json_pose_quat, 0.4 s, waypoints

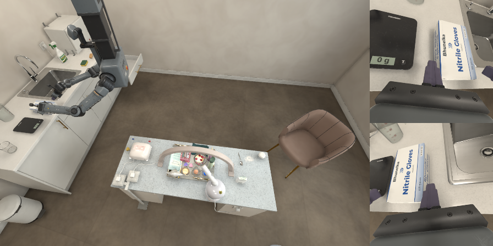R 721 32 995, 73 -3 -68, -15 -98 -12, 0. L 770 204 994, 64 -36 -68, -39 -91 12, 0. Base. Camera -482 1411 2246, -8 -57 -82, -99 13 0
{"right": {"position": [0.721, 0.032, 0.995], "rotation": [0.025, -0.913, 0.092, -0.397], "gripper": 0.000}, "left": {"position": [0.770, 0.204, 0.994], "rotation": [0.132, 0.904, -0.159, 0.374], "gripper": 0.000}, "base": [0.000, 0.000, 0.000]}

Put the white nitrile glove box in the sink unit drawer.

{"right": {"position": [0.730, 0.038, 0.967]}, "left": {"position": [0.774, 0.193, 0.966]}}
